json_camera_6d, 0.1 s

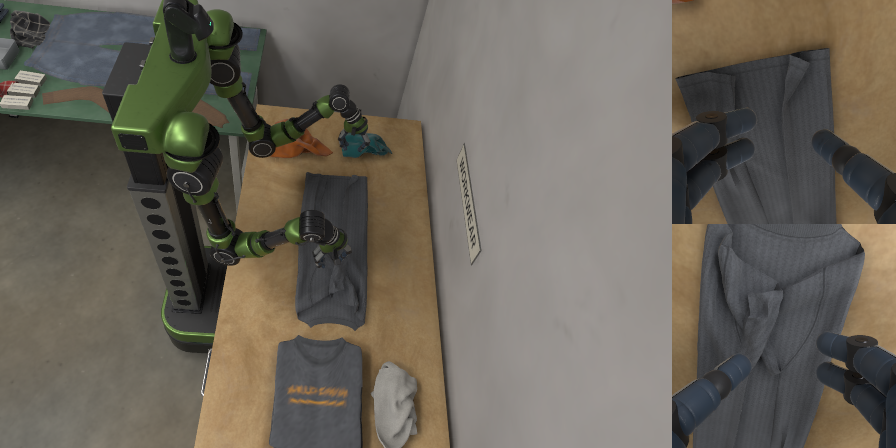R -16 120 1628, -7 57 82, -96 18 -21, 44, tips 0 -31 145, 12 30 146, -12 29 146. L 66 -300 1930, -7 57 82, 96 25 -10, 38, tips 0 28 145, 12 -27 146, -12 -27 147. Base. Camera 2432, 10 -56 -82
{"right": {"position": [-0.016, 0.120, 1.628], "rotation": [0.265, 0.802, -0.535, -0.962, 0.181, -0.206], "gripper": 0.044, "thumb": [0.000, -0.031, 0.145], "index": [0.012, 0.030, 0.146], "middle": [-0.012, 0.029, 0.146]}, "left": {"position": [0.066, -0.300, 1.930], "rotation": [0.262, -0.781, 0.566, 0.963, 0.252, -0.099], "gripper": 0.038, "thumb": [0.000, 0.028, 0.145], "index": [0.012, -0.027, 0.146], "middle": [-0.012, -0.027, 0.147]}, "base": [0.000, 0.000, 0.000]}

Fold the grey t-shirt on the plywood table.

{"right": {"position": [-0.017, 0.125, 1.626], "rotation": [0.264, 0.805, -0.531, -0.962, 0.181, -0.205], "gripper": 0.044, "thumb": [0.000, -0.032, 0.145], "index": [0.012, 0.030, 0.147], "middle": [-0.012, 0.030, 0.146]}, "left": {"position": [0.066, -0.296, 1.925], "rotation": [0.263, -0.784, 0.563, 0.962, 0.253, -0.098], "gripper": 0.038, "thumb": [0.000, 0.028, 0.146], "index": [0.012, -0.027, 0.146], "middle": [-0.012, -0.028, 0.147]}, "base": [-0.001, -0.040, 0.000]}
